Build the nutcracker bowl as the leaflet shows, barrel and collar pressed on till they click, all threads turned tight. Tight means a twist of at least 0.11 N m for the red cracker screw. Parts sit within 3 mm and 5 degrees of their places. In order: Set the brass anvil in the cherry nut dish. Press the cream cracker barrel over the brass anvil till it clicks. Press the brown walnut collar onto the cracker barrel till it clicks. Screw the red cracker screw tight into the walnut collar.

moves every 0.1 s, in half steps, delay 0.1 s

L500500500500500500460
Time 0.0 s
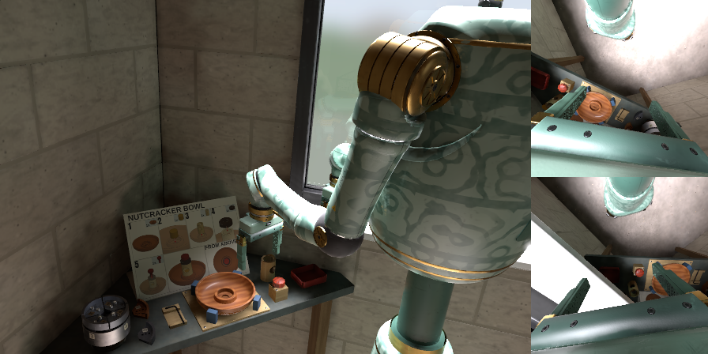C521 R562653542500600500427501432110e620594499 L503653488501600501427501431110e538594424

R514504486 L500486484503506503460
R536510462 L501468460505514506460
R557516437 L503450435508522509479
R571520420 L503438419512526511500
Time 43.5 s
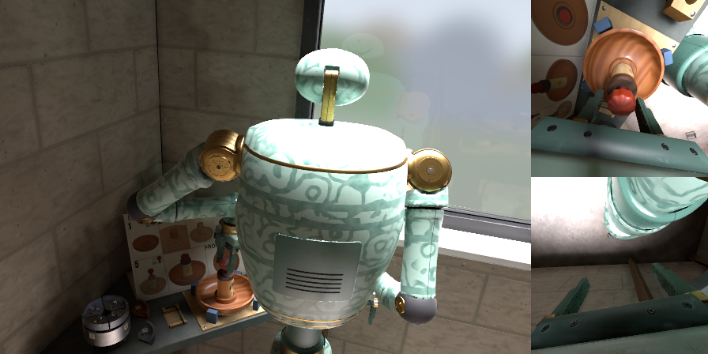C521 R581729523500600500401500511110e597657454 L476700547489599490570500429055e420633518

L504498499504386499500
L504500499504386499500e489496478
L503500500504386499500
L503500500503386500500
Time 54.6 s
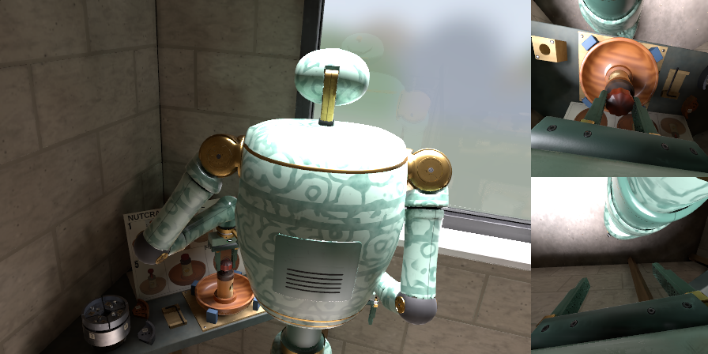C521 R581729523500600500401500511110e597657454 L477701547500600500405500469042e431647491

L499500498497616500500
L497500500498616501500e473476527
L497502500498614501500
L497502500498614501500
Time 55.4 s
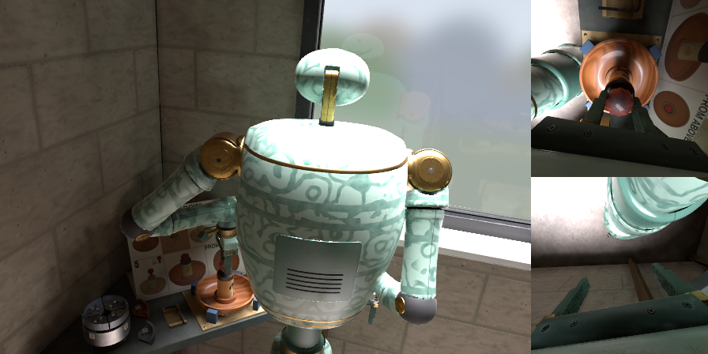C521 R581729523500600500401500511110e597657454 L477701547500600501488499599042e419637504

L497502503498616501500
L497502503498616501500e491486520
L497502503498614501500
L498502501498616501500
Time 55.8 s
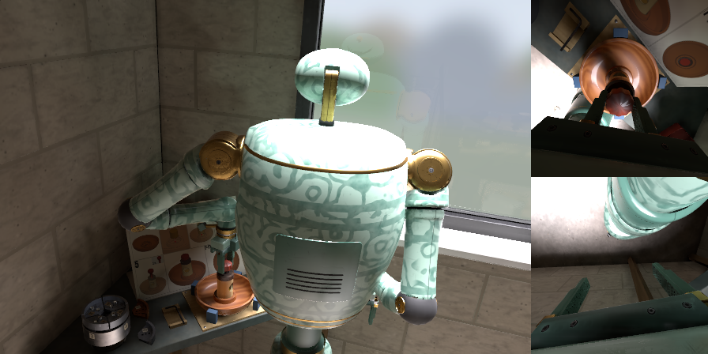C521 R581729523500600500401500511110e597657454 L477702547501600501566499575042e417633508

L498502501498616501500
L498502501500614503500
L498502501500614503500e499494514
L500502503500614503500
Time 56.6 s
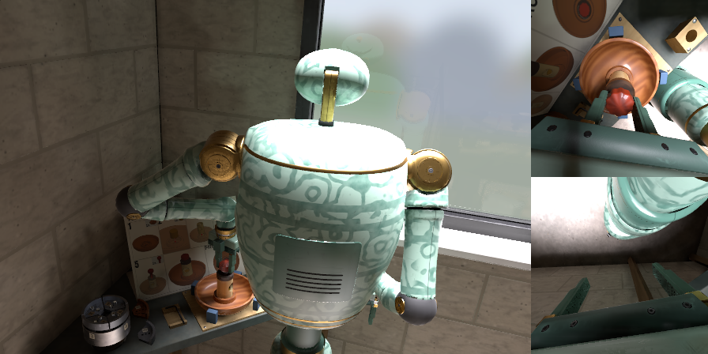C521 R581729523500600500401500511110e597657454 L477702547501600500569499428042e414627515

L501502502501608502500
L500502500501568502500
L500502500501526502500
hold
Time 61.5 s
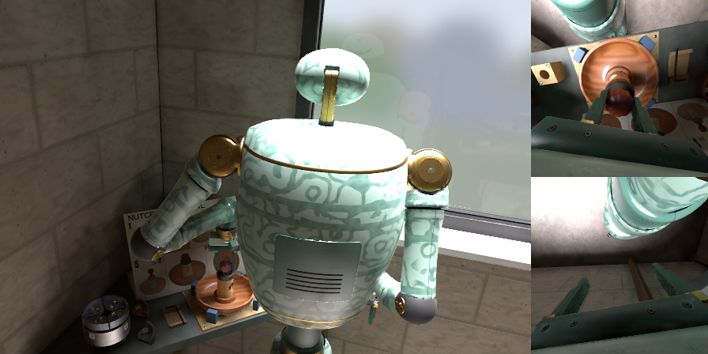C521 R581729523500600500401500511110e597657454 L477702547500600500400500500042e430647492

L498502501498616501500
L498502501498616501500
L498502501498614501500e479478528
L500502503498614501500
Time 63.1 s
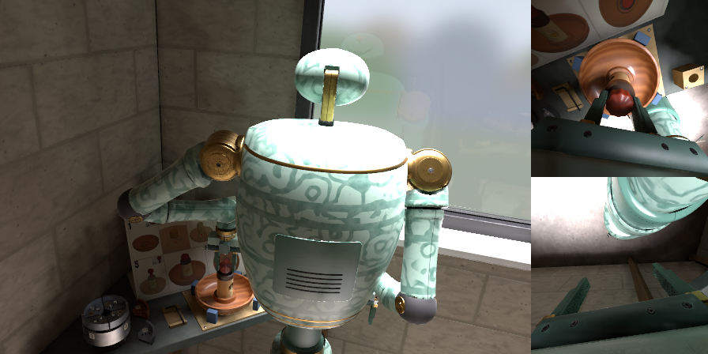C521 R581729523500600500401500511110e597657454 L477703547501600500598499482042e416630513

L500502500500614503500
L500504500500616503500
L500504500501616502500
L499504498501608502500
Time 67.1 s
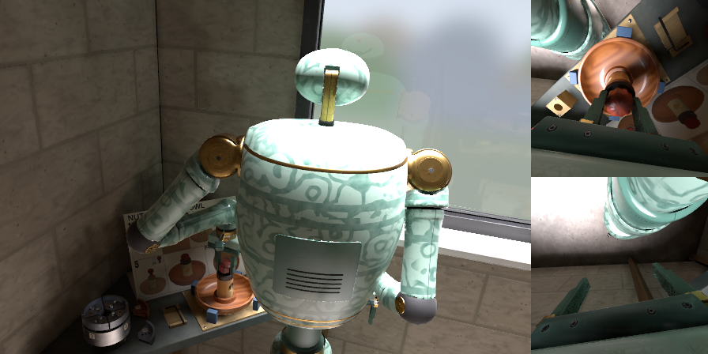C521 R581729523500600500401500511110e597657454 L477704547500600500408500539042e426644496

hold
L500500500500524500500
L500500500500566500500
L498500501500596500500e481482521
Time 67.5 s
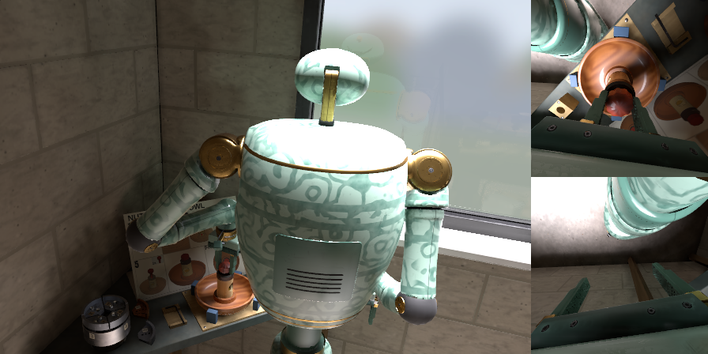C521 R581729523500600500401500511110e597657454 L477704547500600500418500558042e424642498

L498500501500608500500
L498502501500608500500
L498502501498608501500
L498502501498608501500e488484523
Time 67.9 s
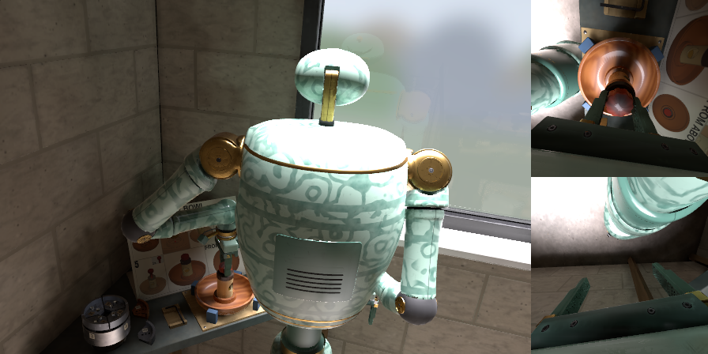C521 R581729523500600500401500511110e597657454 L477704547500600501473500596042e421639501

L498502501498608501500
L498502501498608501500
L497504503498608501500
L497504503498608501500
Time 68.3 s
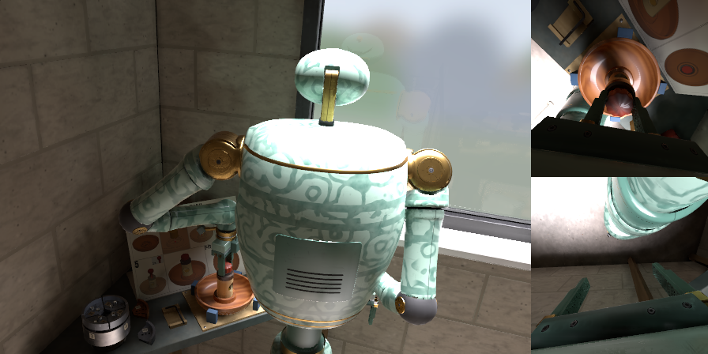C521 R581729523500600500401500511110e597657454 L477704547500600501549499587042e418635506

L497504503498608501500e496492517
L498504504498608501500
L500506503500608503500
L500506503500608503500
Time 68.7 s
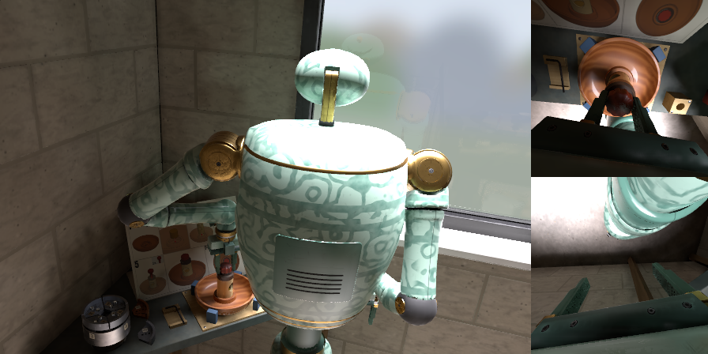C521 R581729523500600500401500511110e597657454 L477704547501600500598499518042e416632511

L500506503500608503500
L500506503500586503500
L500506503500542503500
hold
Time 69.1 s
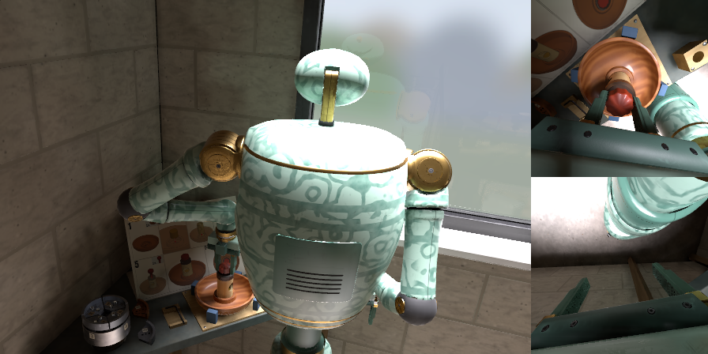C521 R581729523500600500401500511110e597657454 L477704547501600500592499461042e415630514

hold
L500506503501542502500
L500506503501582502500
L500506503501590502500e501498507
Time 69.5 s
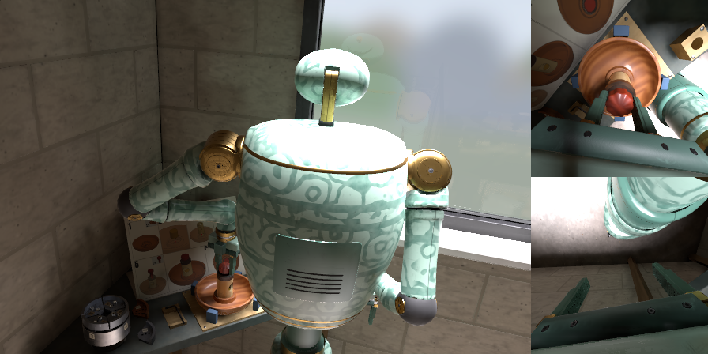C521 R581729523500600500401500511110e597657454 L477704547501600500577499437042e415629515

L500504503501572502500
L500504503501544502500
hold
hold
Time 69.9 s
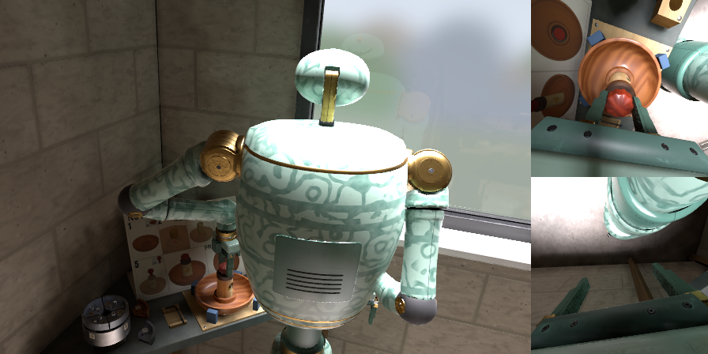C521 R581729523500600500401500511110e597657454 L477704548500600500552500415042e415628516

hold
L498504501500518500500
L498504501498532501500
L498504501500536503500
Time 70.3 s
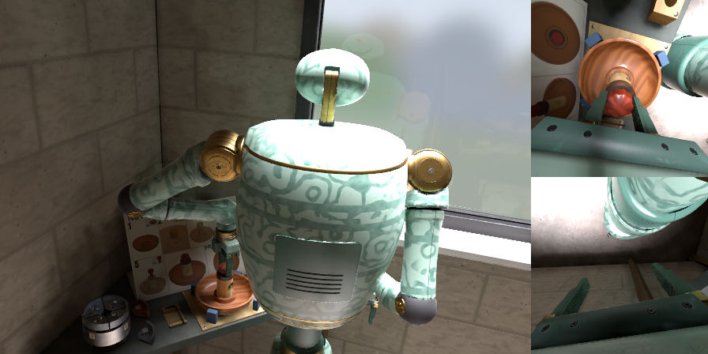C521 R581729523500600500401500511110e597657454 L477704548500600500545500411042e415628516

L500504500500530500500
L500504500500522500500
hold
hold
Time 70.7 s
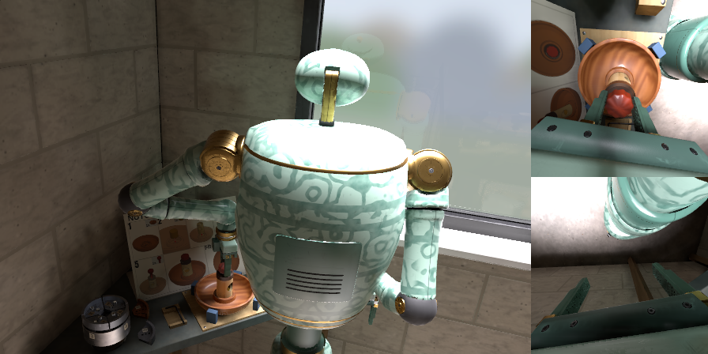C521 R581729523500600500401500511110e597657454 L477704548500600500530500405042e415627517

L498504501501502502522
hold
hold
hold
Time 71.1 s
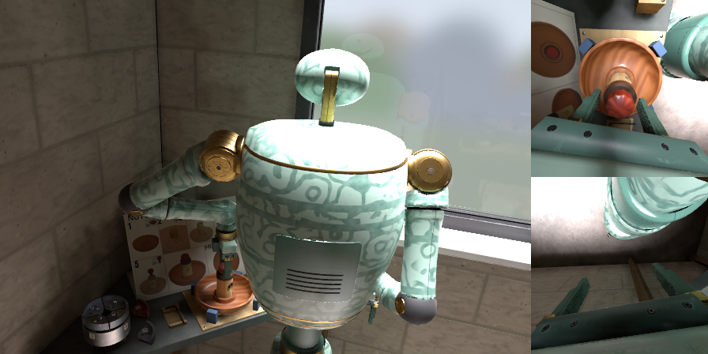C521 R581729523500600500401500511110e597657454 L477705548500600500529500404064e415628517

L502494499
L503466497
L506436495
L523420478
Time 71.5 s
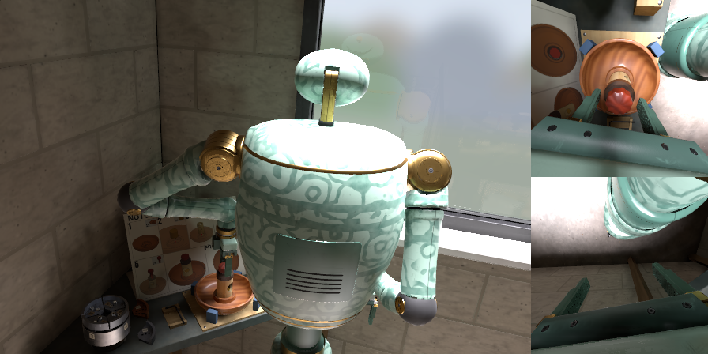C521 R581729523500600500401500511110e597657454 L477701547500600500529500404064e415627517

L541420458
L542434457
L533452467
L517474483
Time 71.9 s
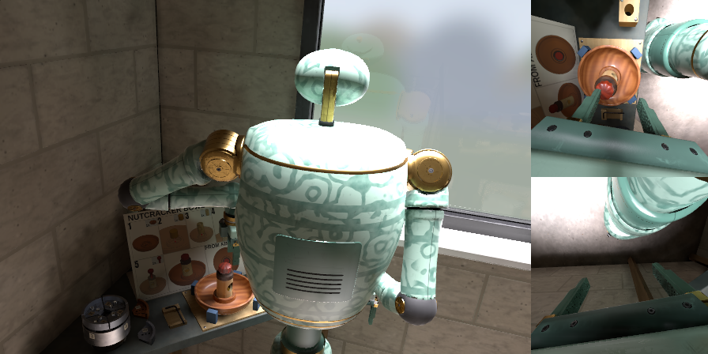C521 R581729523500600500401500511110e597657454 L485685539500600501529501404064e415625521

L505492493
hold
hold
hold
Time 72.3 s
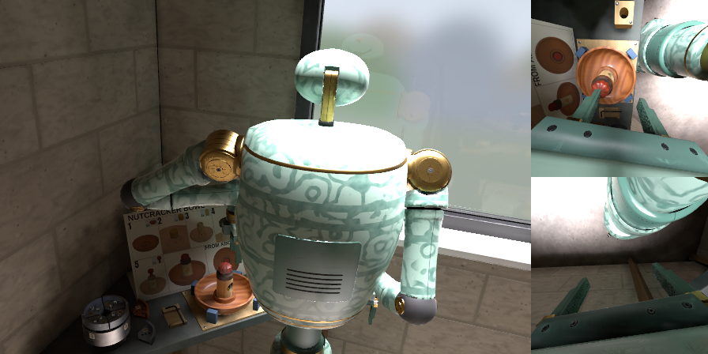C521 R581729523500600500401500511110e597657454 L486684539499600500529500404064e415626521

hold
hold
hold
hold
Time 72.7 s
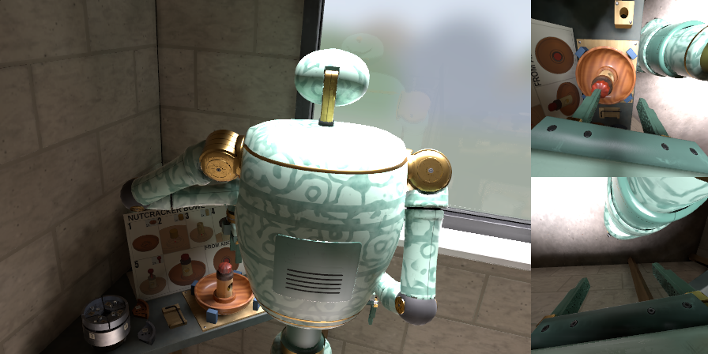C521 R581729523500600500401500511110e597657454 L486684539500600500529500404064e415626521

hold
hold
hold
hold
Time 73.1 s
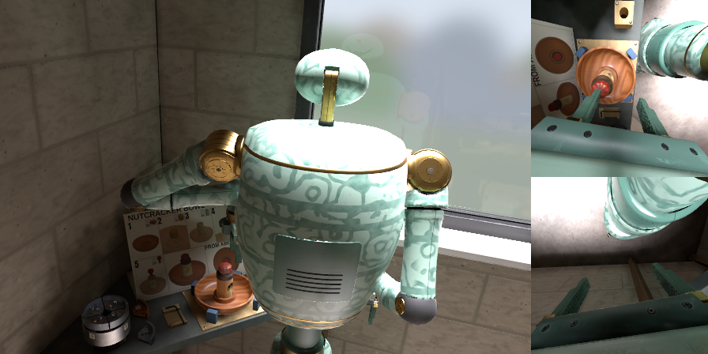C521 R581729523500600500401500511110e597657454 L486684539500600500529500404064e415626521

done
